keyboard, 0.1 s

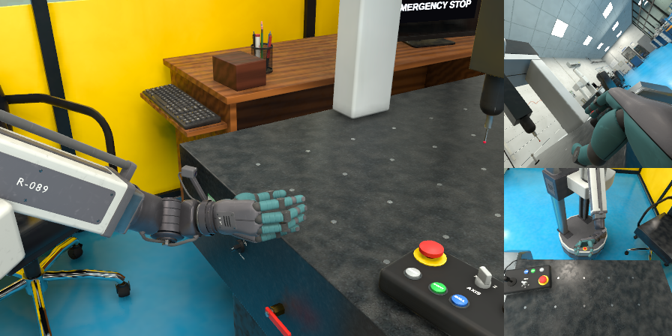R 61 459 782, 91 -4 41, 39 -27 -88, 58, tips 15 11 122, 21 84 123, 4 85 123, -12 84 119, -27 85 105. Camera 1250, -1 45 89, 100 1 0

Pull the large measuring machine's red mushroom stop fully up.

> d19 r5 s7 k3 q2 j1
